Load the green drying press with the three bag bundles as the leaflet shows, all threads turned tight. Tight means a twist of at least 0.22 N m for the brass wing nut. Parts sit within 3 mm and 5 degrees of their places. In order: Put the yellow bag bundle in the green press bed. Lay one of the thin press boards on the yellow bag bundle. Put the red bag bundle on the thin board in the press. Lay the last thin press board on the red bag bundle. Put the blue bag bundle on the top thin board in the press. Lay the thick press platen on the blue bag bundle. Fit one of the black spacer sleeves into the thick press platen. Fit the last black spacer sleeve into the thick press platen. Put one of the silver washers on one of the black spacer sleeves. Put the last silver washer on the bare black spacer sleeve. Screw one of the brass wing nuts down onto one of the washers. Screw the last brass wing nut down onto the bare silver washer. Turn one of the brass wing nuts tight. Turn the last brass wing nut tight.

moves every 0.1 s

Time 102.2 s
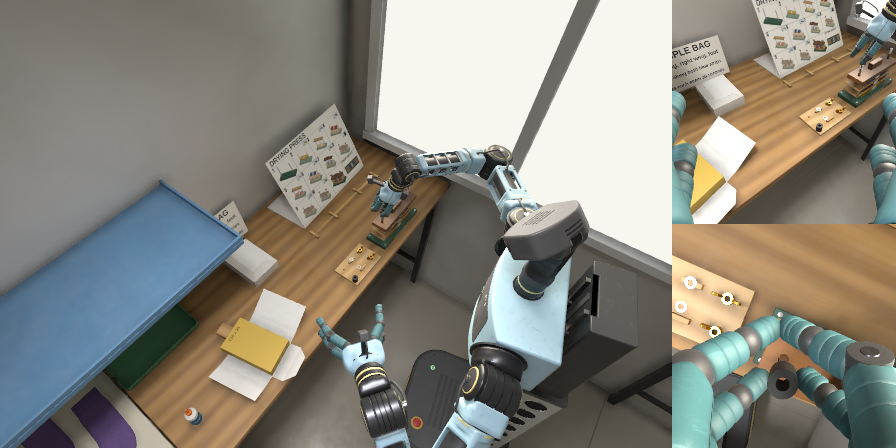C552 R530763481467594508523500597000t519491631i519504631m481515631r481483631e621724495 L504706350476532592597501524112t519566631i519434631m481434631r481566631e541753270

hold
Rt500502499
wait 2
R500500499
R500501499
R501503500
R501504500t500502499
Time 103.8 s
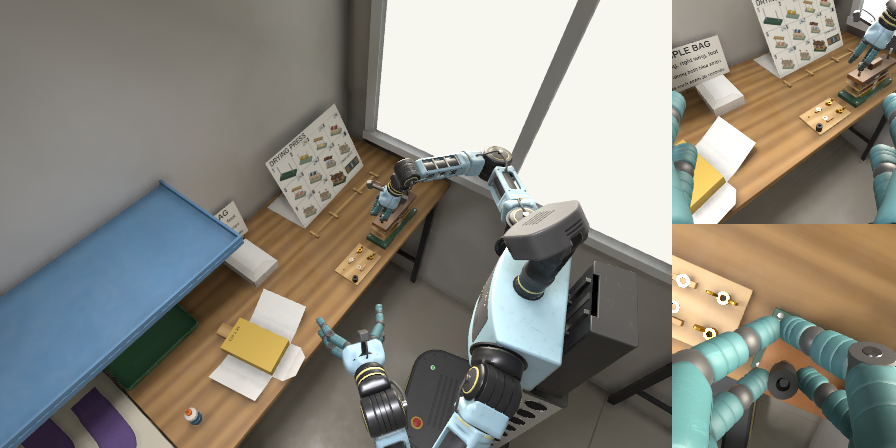C552 R530768481467594508523500597000t519491631i519504631m481515631r481483630e622725495 L504705350476532592597501524112t519566631i519434631m481434631r481566631e541753270

R501506500
R501506500
R501507499
R501507499
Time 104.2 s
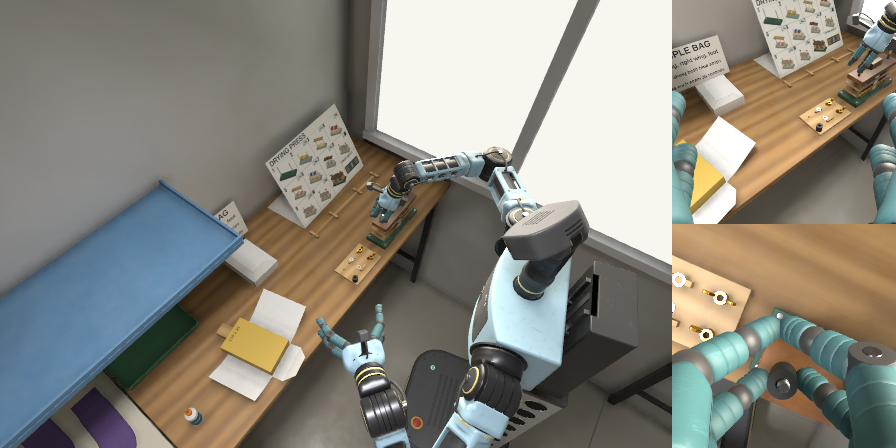C552 R530771481467594508523500597000t519491631i519504631m481514631r481483631e622726495 L504705350476532592597501524112t519566631i519434631m481434631r481566631e541753270

R501507499
R501507500
R501507500
R501507500
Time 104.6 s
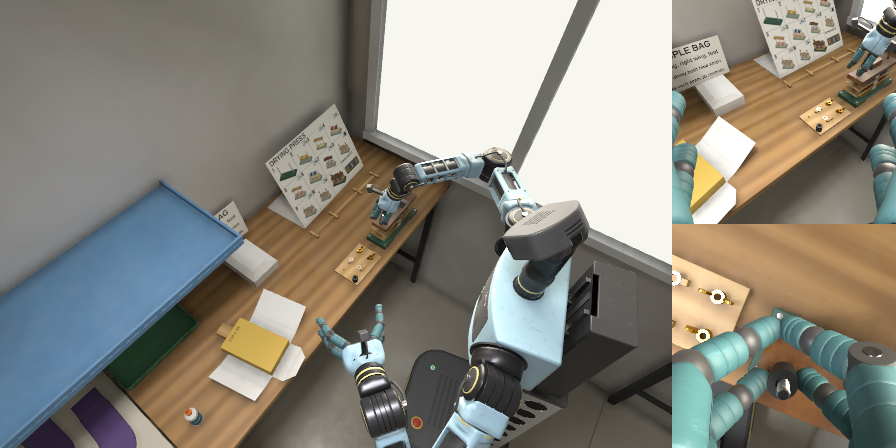C552 R530773481467594508523500597000t519491631i519504631m481514631r481483631e622727495 L504706350476532592597501524112t519566631i519434631m481434631r481566631e541753270

R501505500t500500499i500499499m500497499r500503499
R501503499t500493500i500508500m500501500r500499500
Rt500486500i500518500m500507500r500495500
Rt500485501i500520501m500508501r500494501
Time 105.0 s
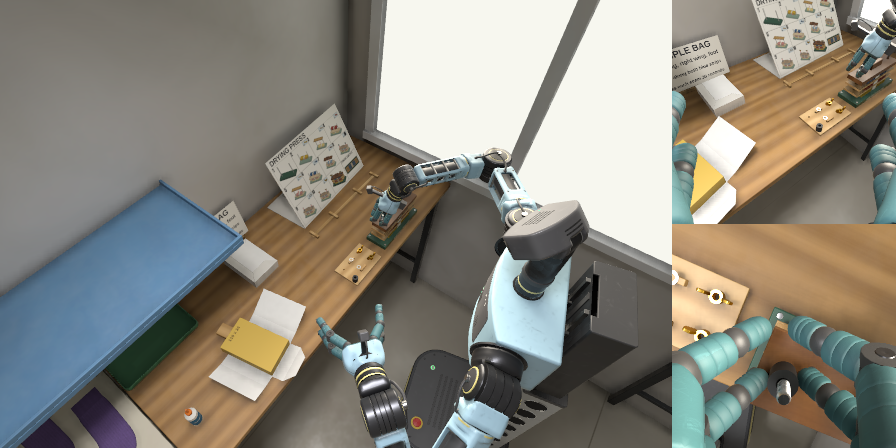C552 R530774481467594508523500597015t519482631i519514631m481518631r481481631e622727495 L504705350476532592597501524112t519566631i519434631m481434631r481566631e541753270

Ri500515500m500507500
Rt500496500i500507500
hold
Rr500499500
Rt500501500
hold
Ri500499500
hold
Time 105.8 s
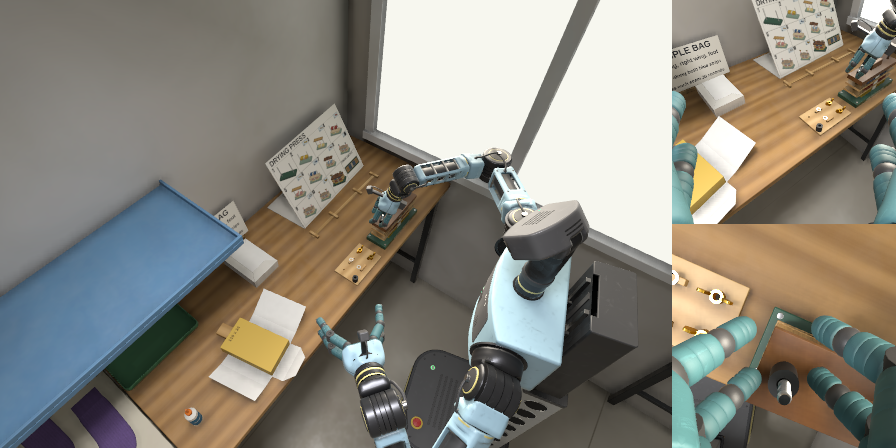C552 R530774481467594508523500597031t519476631i519524631m481523631r481477631e622727495 L504706350476532592597501524112t519566631i519434631m481434631r481566631e541753270

hold
R501493500
R501485500500501500500t500499500i500501500m500501500r500499500
R501470500500505500500
R500459499500510499500
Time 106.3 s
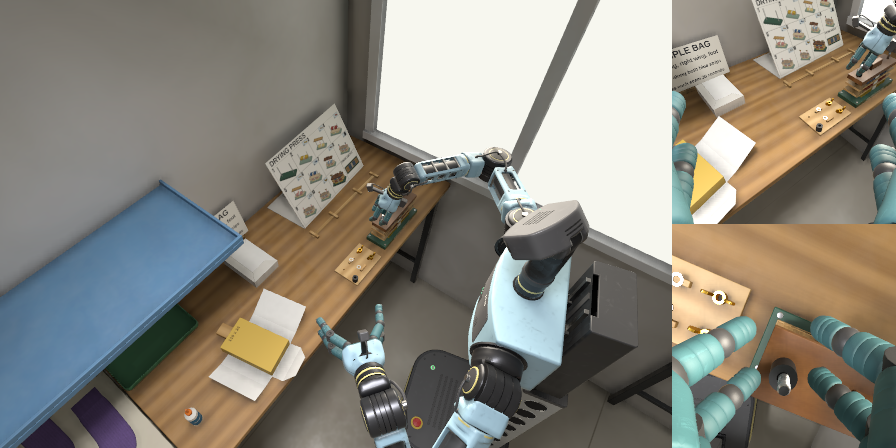C552 R530770481467594509524500597032t519476631i519524631m481524631r481476631e622726495 L504705350476532592597501524112t519566631i519434631m481434631r481566631e541754270

R498458495500513499500m500501500
R495467488500514499500
R490489478498517501500
R485510469496520502500e471502495
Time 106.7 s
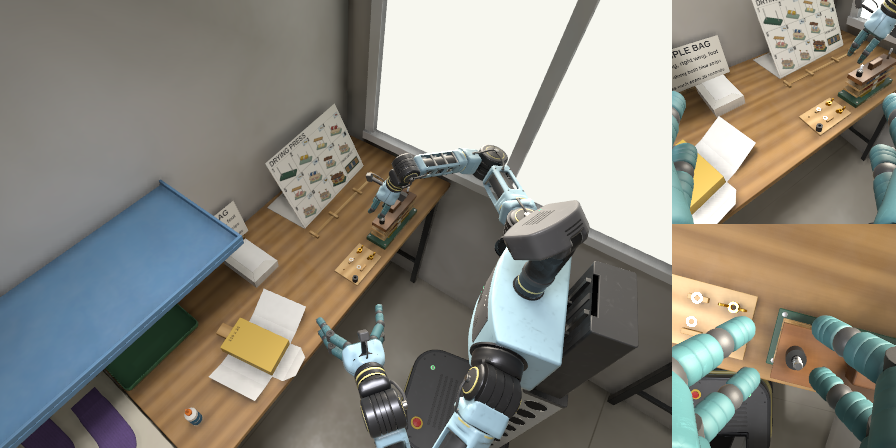C552 R528759477470594513540500592032t519476631i519524631m481524631r481476631e616724495 L504705350476532592597501524112t519566631i519434631m481434631r481566631e541753270

R481527461493525503500
R479535456491529504500
R478539453489532505500
R478540452490533504500
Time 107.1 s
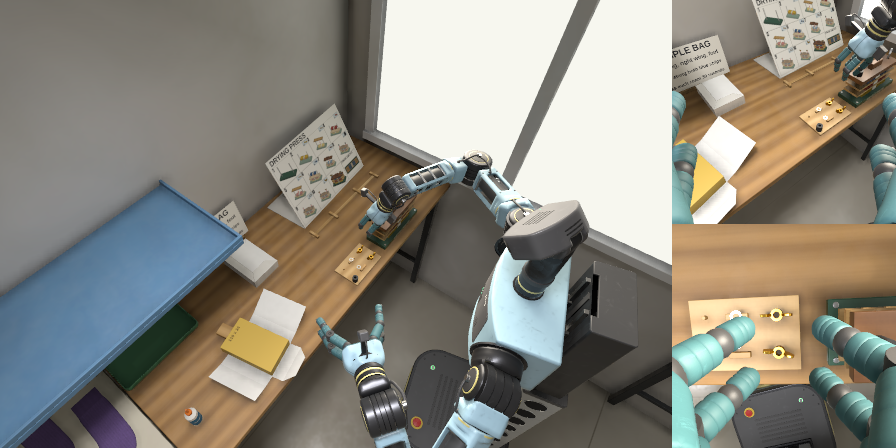C552 R521769464471595514567510574032t519476631i519524631m481525631r481476631e604728492 L503706350476533592597501525112t519566631i519434631m481434631r481566631e541753270

R477540451495533501500
R477540452500532496500
R478538453506529493500
R480534457509524492500
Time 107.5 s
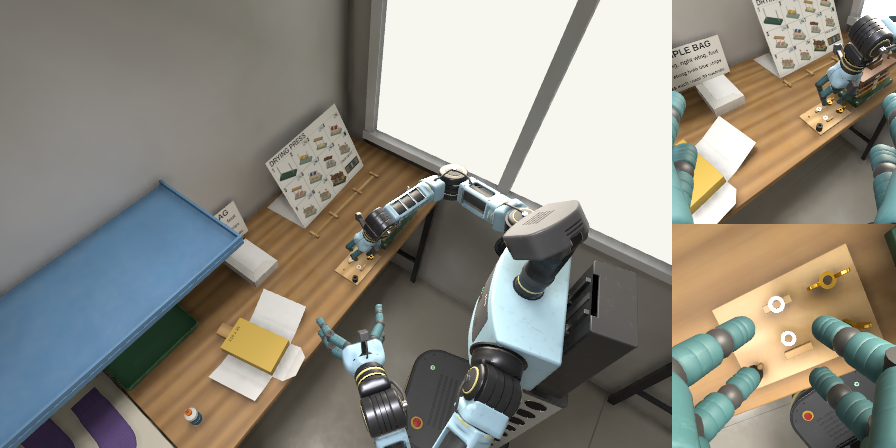C552 R513783448480596521590509543032t519476631i519524631m481525631r481476631e585735482 L503706350476533592597501525112t519566631i519434631m481434631r481566631e541753270

R485527466509517494500
R490518477507511496500
R496509488
hold
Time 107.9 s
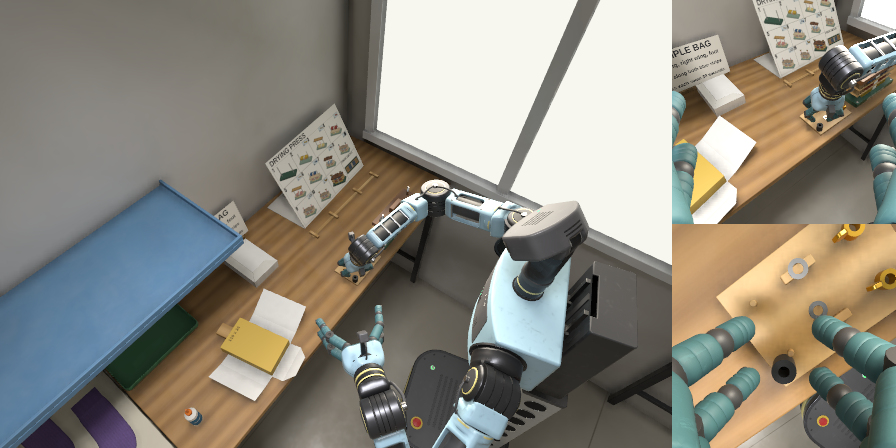C552 R508791438490594532596500528032t519476631i519524631m481525631r481476631e573738469 L503706349476532592597501525112t519566631i519434631m481434631r481566631e541753270

R501501499
hold
hold
hold
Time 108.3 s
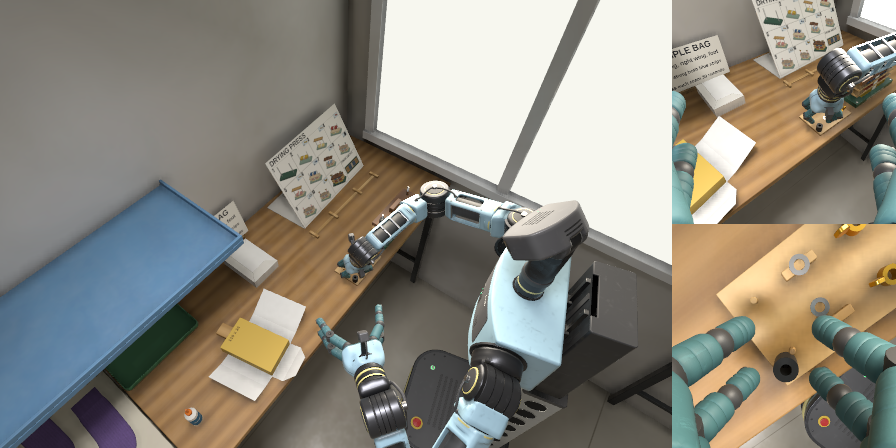C552 R508791438490594533596500528032t519476631i519524631m481525631r481476631e573738469 L503706350476532592597501524112t519566631i519434631m481434631r481566631e541754270

R501504501
R501509501
R501514502
R502515501t500504500i500495500m500495500r500506500
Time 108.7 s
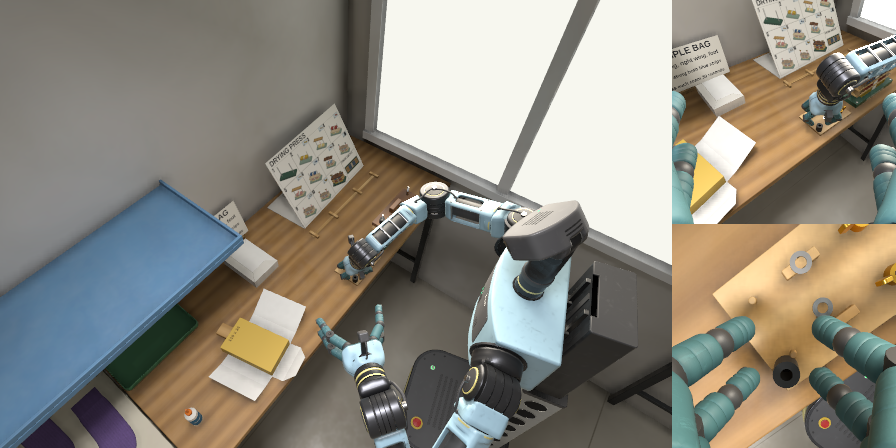C552 R508794438490594533596500528032t519476631i519524631m481524631r481476631e573739469 L503706350476532592597501524112t519566631i519434631m481434631r481566631e541754270

R502513501
R502510500t500504500i500495500m500495500r500506500
R501506501t500504500i500495500m500495500r500506500
Rt500504500i500495500m500495500r500506500
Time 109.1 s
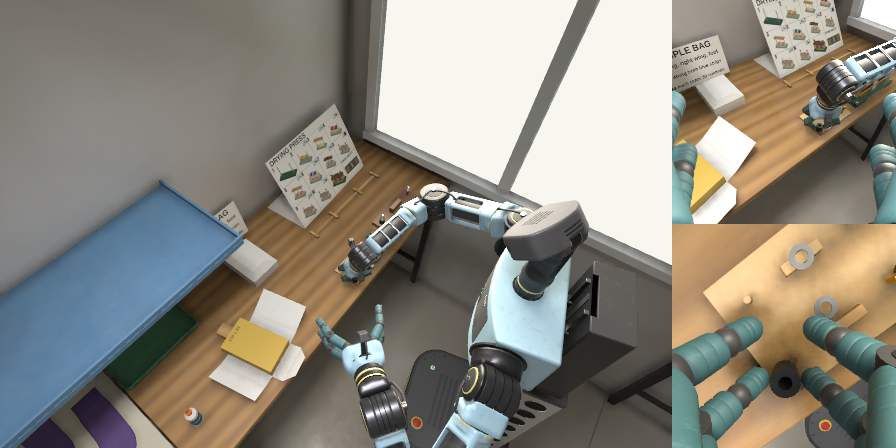C552 R508798438490594532596500528021t519481631i519518631m481519631r481483631e573740468 L503706350476532592597501524112t519566631i519434631m481434631r481566631e541754270

Rt500504500i500495500m500495500r500506500
Rt500504500i500495500m500495500r500506499
Rt500504500i500495500m500501500r500501499
Rt500504500i500495500m500501499
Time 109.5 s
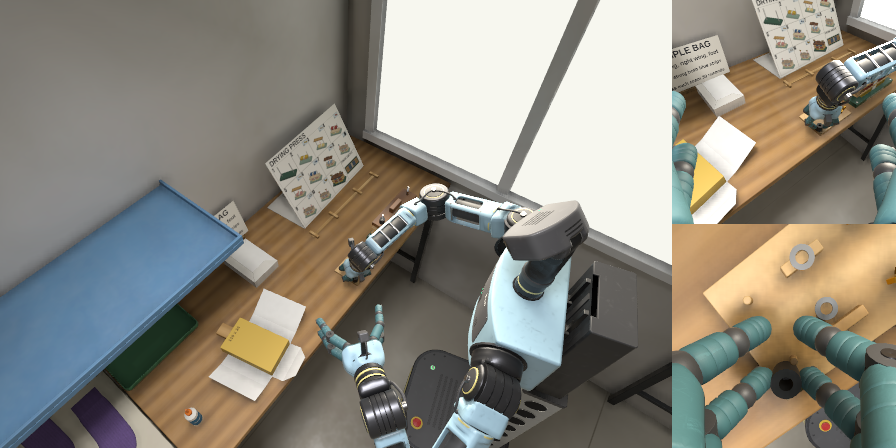C552 R508798438490594532596500528011t519486631i519513631m481518632r481485632e573740468 L503706350476532592597501524112t519566631i519434631m481434631r481566631e541754270

Rt500504500i500495500m500500499
Rt500504500i500495500
Rt500504500i500495500m500499500
Rt500504500i500495500m500500501
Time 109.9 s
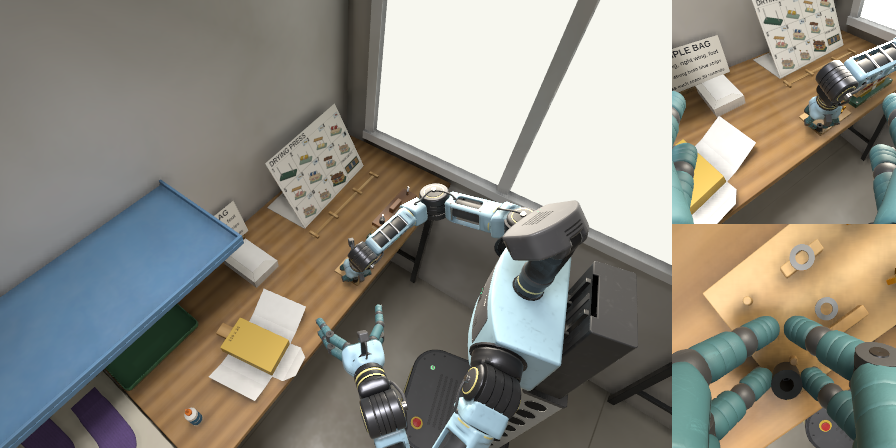C552 R508798438490594532596500528001t519490631i519507631m481518631r481485631e573740468 L503706350476532592597501524112t519566631i519434631m481434631r481566631e541754270

Rt500504500m500500501
Rt500505500m500499500
Rt500501499i500497498m500496498r500503499
Rt500502498i500494497m500493497r500505498
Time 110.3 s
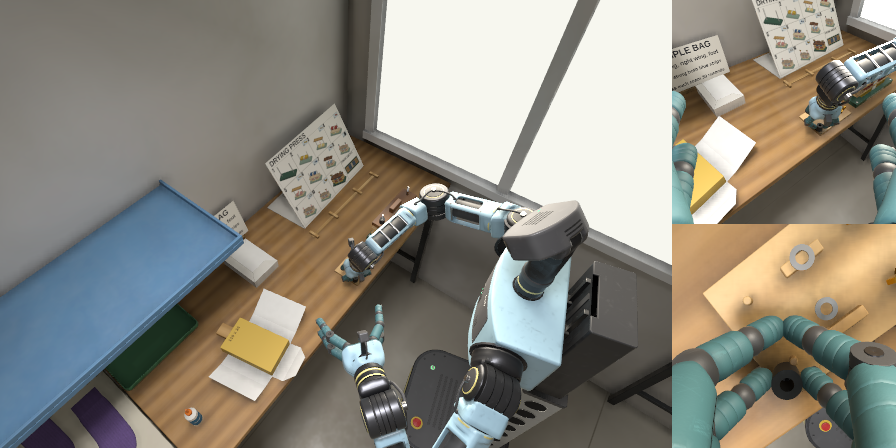C552 R508798438490594532596500528000t519493631i519506631m481517631r481485631e573740468 L503706350476532592597501524112t519566631i519434631m481434631r481566631e541754270

Ri500494497m500494498
Rt500503499i500494498m500494499r500506499
hold
hold
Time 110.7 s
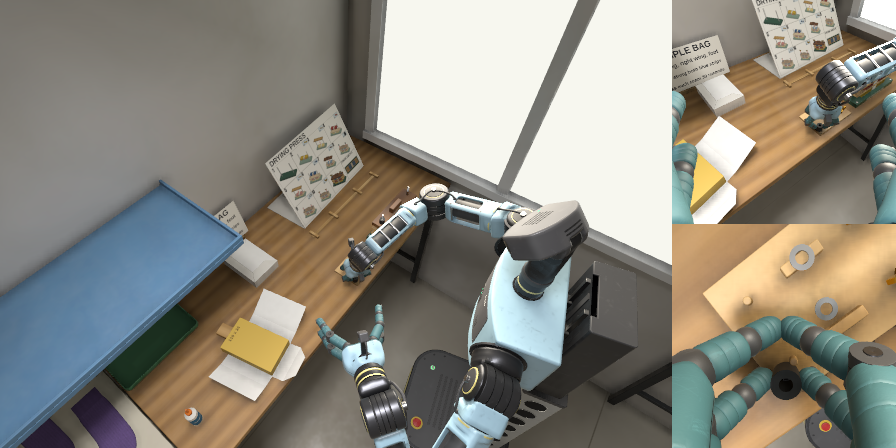C552 R508798438490594532596500528000t519492631i519505631m481517631r481486631e573740468 L503706350476532592597501524112t519566631i519434631m481434631r481566631e541754270

Rm500494498r500506498
hold
hold
R502492501
R502483501499500501500
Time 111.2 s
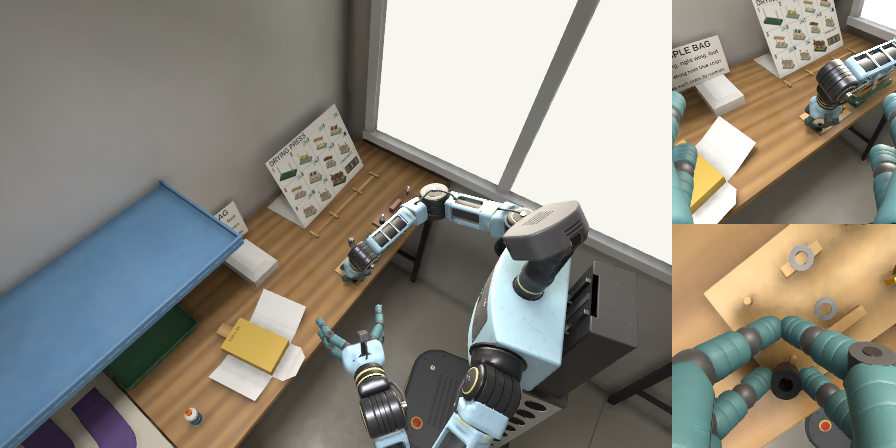C552 R508797438490594532596500528000t519492631i519505631m481517631r481486631e573740469 L503706350476532592597501524112t519566631i519434631m481434631r481566631e541754270

R502466502497499503500
R504453504494498506500
R508442511490498509500i500495498
R514439520488498511500
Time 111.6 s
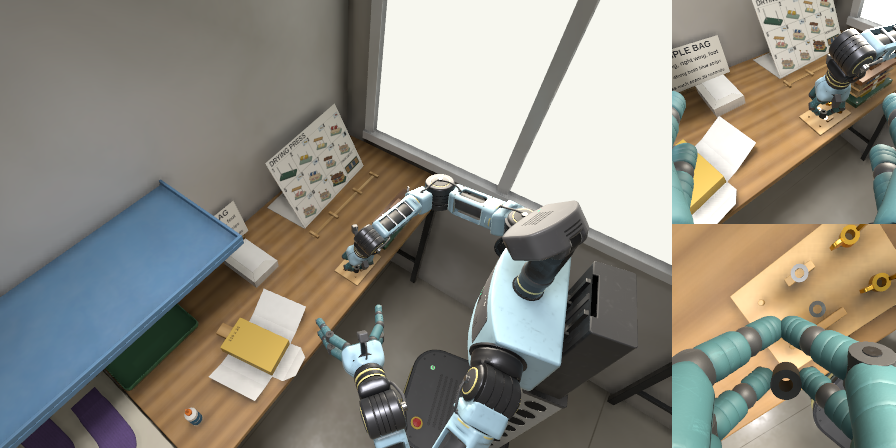C552 R510781440482595525595510530000t519492631i519505631m481517631r481486631e577735474 L503706350477532592597501524112t519566631i519434631m481434631r481566631e541754270

R521444533487498512500
R528454543488498512500
R533466551491498509500t500502499i500496498
R536476556495499507500
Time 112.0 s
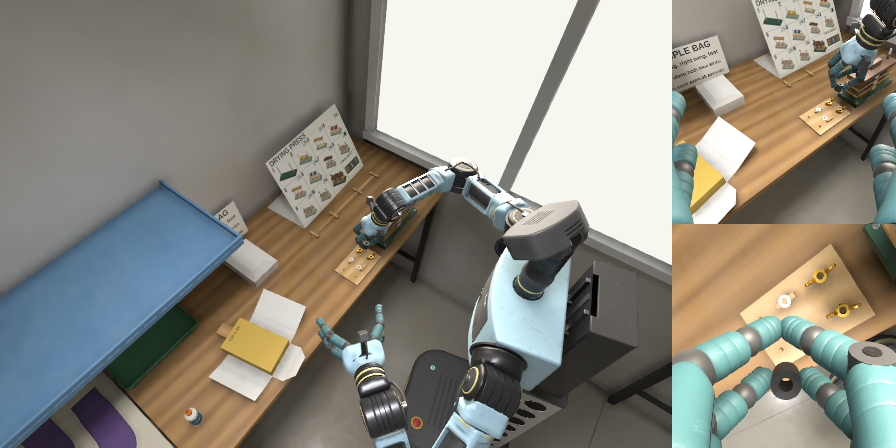C552 R518766454469594512592526530000t519492631i519505631m481517631r481486631e595731488 L504705350477532592597501524112t519566631i519434631m481434631r481566631e541754270

R537484558499499503500
R537487559503500500500
R537488560505501497500
R537489559506502496500i500496498
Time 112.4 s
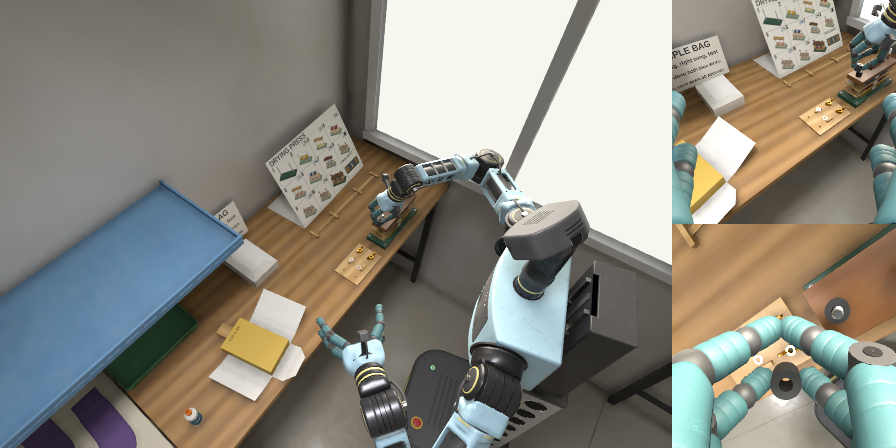C552 R531761474468594514591526531000t519492631i519505631m481517631r481486631e615727495 L504705350477532592597501524112t519566631i519434631m481434631r481566631e541754270

R538489559507502494500
R537489558508502492500
R537489558509502490500
R537489558509503489500
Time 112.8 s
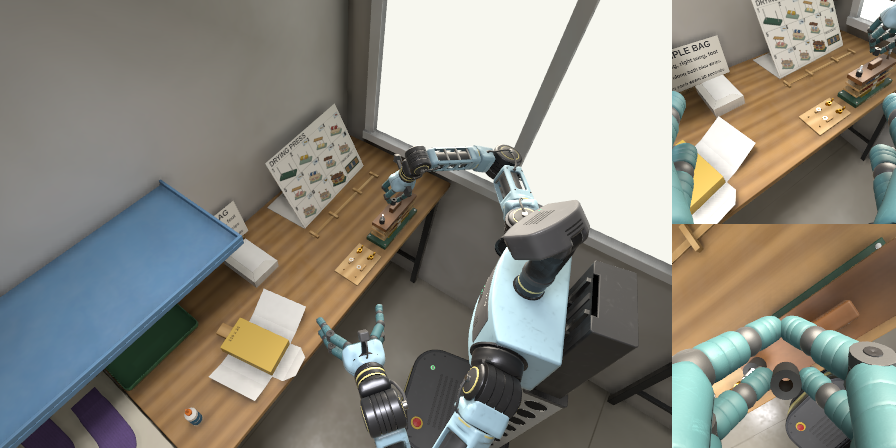C552 R543758494477595523594515531000t519492631i519505631m481517631r481486631e628724495 L504705350477532592597501524112t519566631i519434631m481434631r481566631e541754270

R537491559509503489500
R536494558508502490500t500502499
R532504552506502492500
R527513542
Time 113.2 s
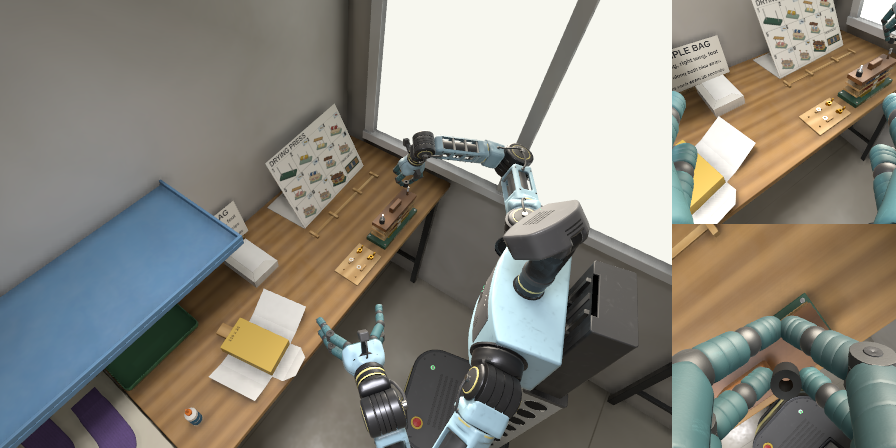C552 R555757513488594531596503529000t519492631i519505631m481517631r481486631e636722495 L504705350476532592597501524112t519566631i519434631m481434631r481566631e541754270

R518520527502501497500
R509520513
R503514504i500497498
R501507500
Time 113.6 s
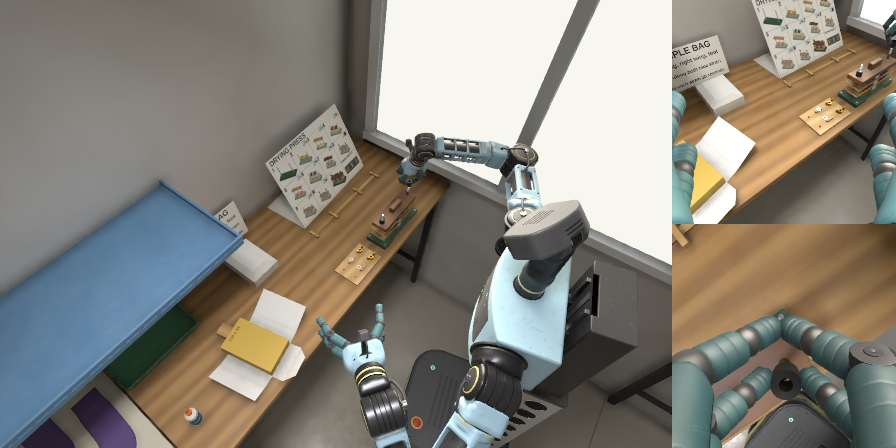C552 R558763519490594532596501529000t519492631i519505631m481517631r481486631e640722494 L504705350476532592597501524112t519566631i519434631m481434631r481566631e541753270

hold
hold
R501499499
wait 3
R500499498
hold
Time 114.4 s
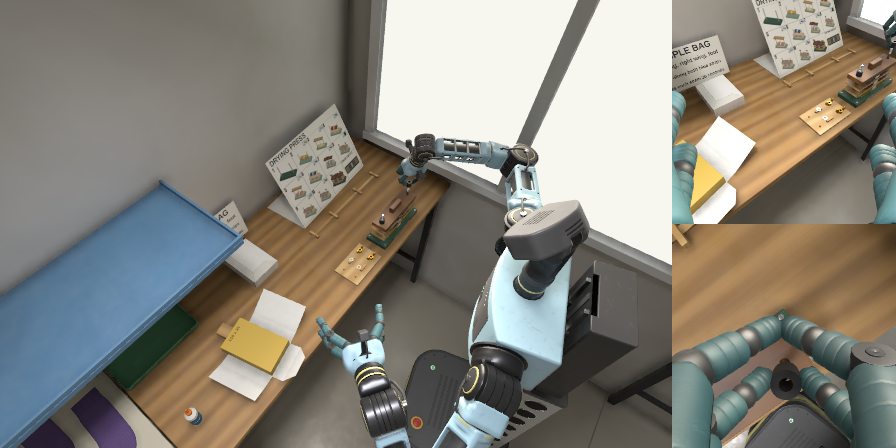C552 R558763518490594532596501529000t519492631i519505630m481517631r481486631e640722494 L504705350476532592597501524112t519566631i519434631m481434631r481566631e541753270

hold
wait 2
R501499498
hold
R500499498
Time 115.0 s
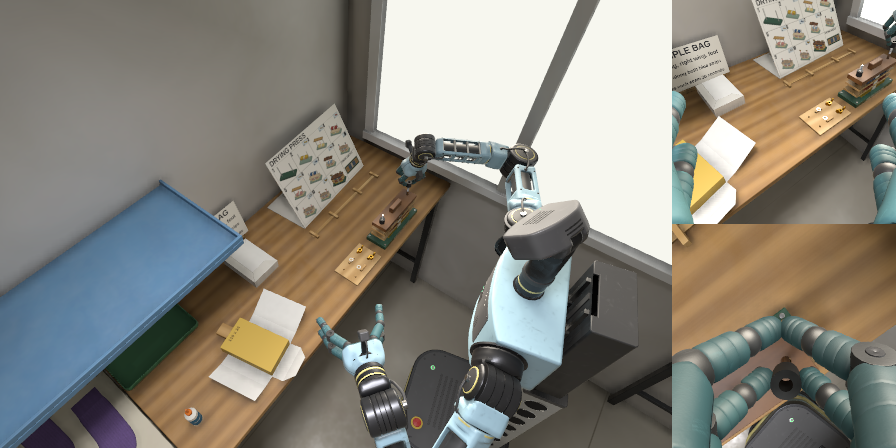C552 R558763518490594532596501529000t519492631i519505630m481517631r481486631e640722494 L504705350476532592597501524112t519566631i519434631m481434631r481566631e541753270

R500500498
R500502499
R501504499
R501506499
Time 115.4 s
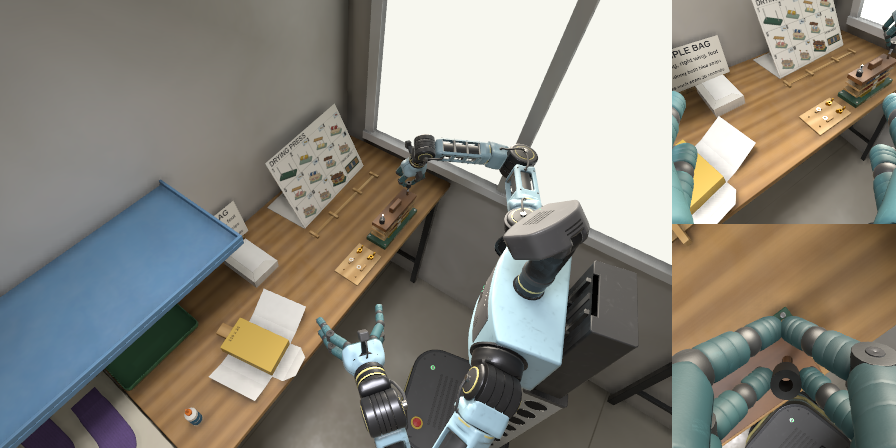C552 R558764518490594532596501529000t519492631i519505630m481517631r481486631e639722494 L504705350476532592597501524112t519566631i519434631m481434631r481566631e541753270

R501507499
R501507499
R501506499
R501506500
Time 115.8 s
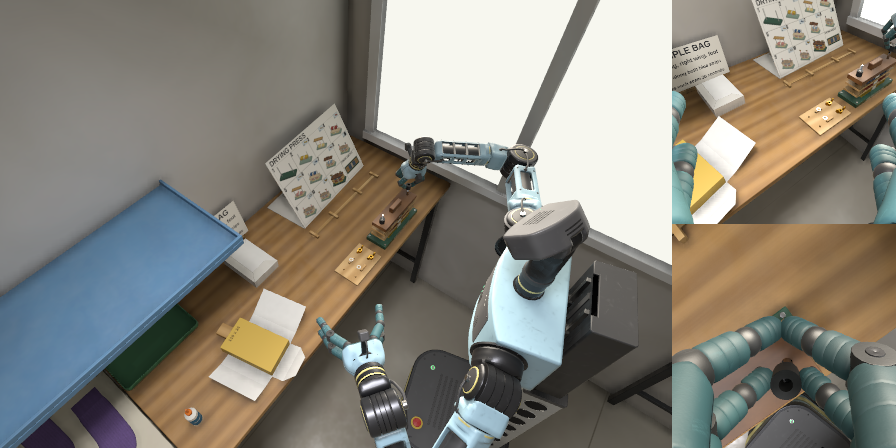C552 R558766517490594532596501529000t519492631i519505630m481517631r481486631e640723494 L504705350476532592597501524112t519566631i519434631m481434631r481566631e541753270

R501506500
R501507500
R501507499
R501507499
